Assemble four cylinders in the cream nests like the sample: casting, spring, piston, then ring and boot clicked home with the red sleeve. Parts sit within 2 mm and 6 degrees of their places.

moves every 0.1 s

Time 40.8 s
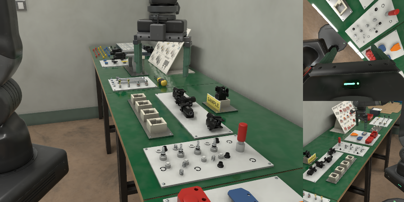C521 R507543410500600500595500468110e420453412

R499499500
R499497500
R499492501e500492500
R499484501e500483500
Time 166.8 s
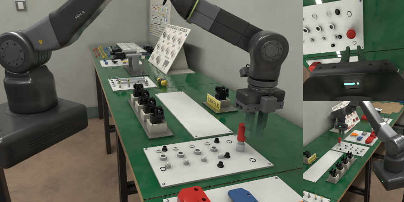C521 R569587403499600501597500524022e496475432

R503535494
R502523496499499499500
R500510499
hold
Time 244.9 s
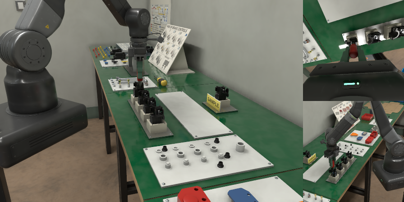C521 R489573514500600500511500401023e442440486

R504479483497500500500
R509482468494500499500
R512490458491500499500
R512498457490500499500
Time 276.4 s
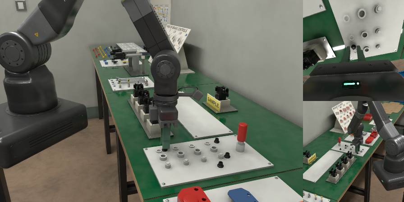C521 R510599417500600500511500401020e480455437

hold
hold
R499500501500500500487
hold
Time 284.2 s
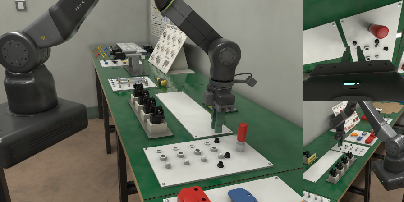C521 R551593428499600500511501401020e490465445

hold
R499499500
hold
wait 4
R499499501
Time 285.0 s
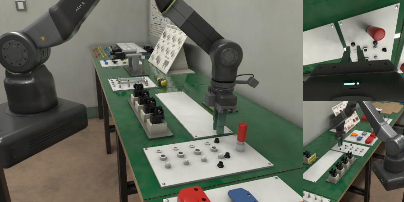C521 R551593427500600500511500401020e491466445

hold
hold
hold
R498508500
R498515500
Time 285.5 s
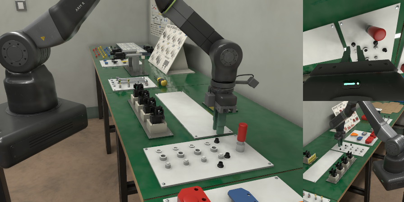C521 R551594427500600500511500401020e491467445

R499516500
R500512500
R499506500
R499501500
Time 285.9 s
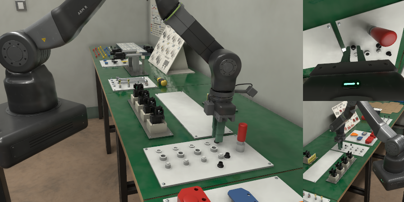C521 R551600427500600500511500401020e494470445

hold
R499499500500500499488
hold
hold
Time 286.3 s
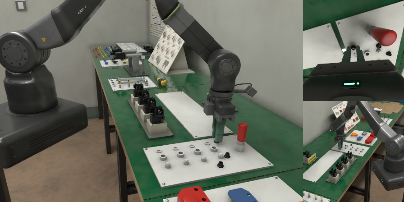C521 R551600427500600500511500401011e494470445

hold
hold
R499499500500500500496
hold
hold
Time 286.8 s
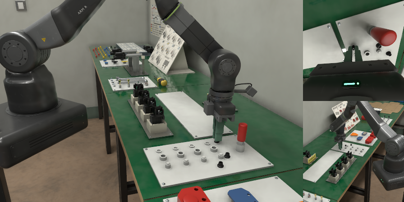C521 R551600427500600500511500401007e494470445

hold
hold
R496492504
R491484509
R481481520
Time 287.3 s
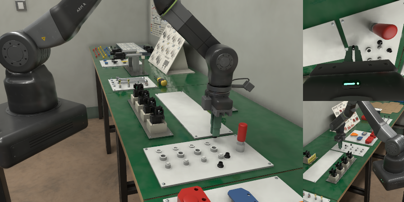C521 R549595430500600500511500401007e492467446

R472483530
R467484535
R466484537
R466483537
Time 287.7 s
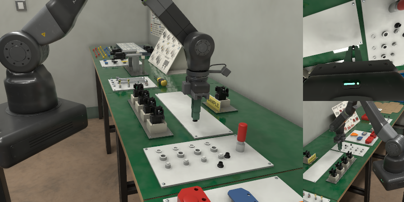C521 R535588446501600500511500401007e482456455

R466483537
R466484537
R466484537
R466484537
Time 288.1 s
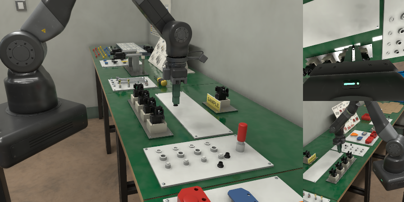C521 R520581463501600500511500401007e469447464

R466485538
R466488538
R466491538
R465495538
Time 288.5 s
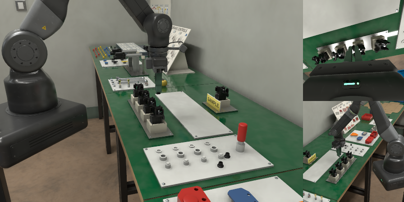C521 R506577480501600500511500401007e457441471

R466499537
R472504530
R480509521
R490509510
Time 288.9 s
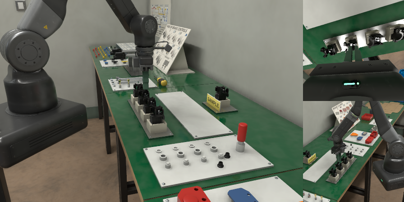C521 R495579492501600500511500401007e451440479

R497507503
hold
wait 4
R499500499
R500500499
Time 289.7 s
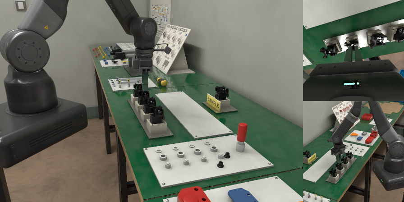C521 R495581492500600500511500401007e452441480

hold
hold
hold
R499501499
R499503499
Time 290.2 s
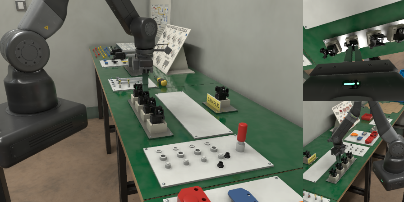C521 R495581492500600500511500401007e452441480

hold
R499501500500501500510
hold
hold
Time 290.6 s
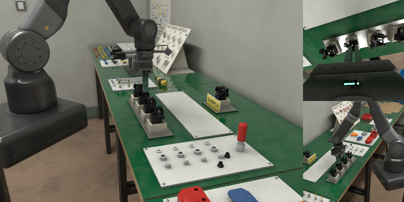C521 R495582492500600500510500400013e453442481

hold
R499498499500499500503
R500491498
R503485495
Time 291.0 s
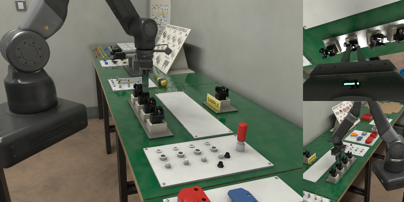C521 R495581492500600500511500401020e452441480

R512488481
R522494467
R528498460
R529500458
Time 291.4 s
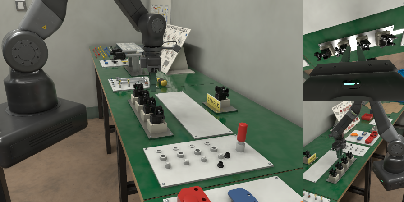C521 R504577479500600500511500401020e455440472

R529500457
R528499457
R528500458
R528502458
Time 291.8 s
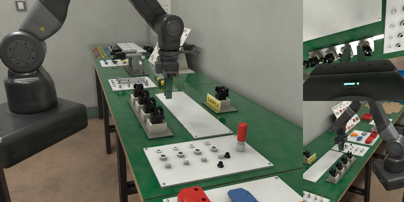C521 R517578461500600501511501401020e464443462

R528505458
R528509459
R527512460
R527512460
